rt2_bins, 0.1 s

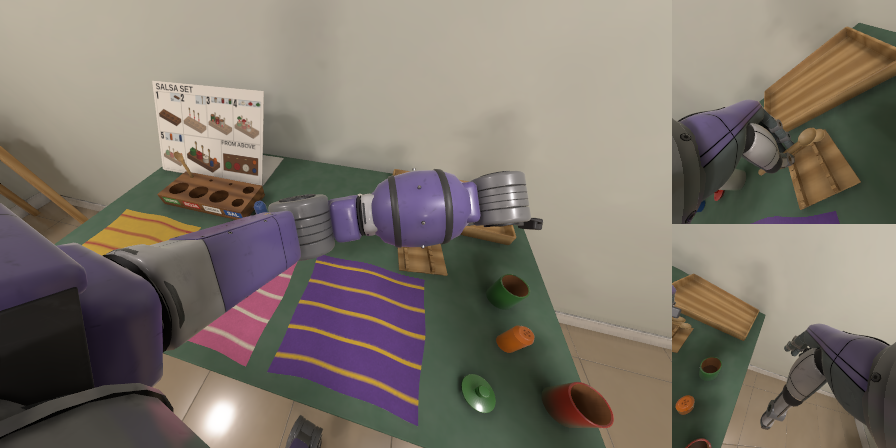R 476 -330 301, 1 0 -100, 100 0 1, 96, tips 15 -12 123, 21 106 124, 4 106 125, -13 107 122. L 563 -3 100, -4 12 -99, -92 -39 -1, 5, tips 15 -35 124, 24 -55 126, 7 -55 126, -10 -42 56. Base. Head 28 48. Camera 149 37 510, 59 31 -74, 47 -88 0

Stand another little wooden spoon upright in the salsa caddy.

0 128 128 131 128 128 128 0 128 128 128 128 128 128 128 128 128 128 128 128 128 127 131 128 128 128 255 128 128 128 128 128 128 128 128 128 128 128 128 128 128 128 128 128
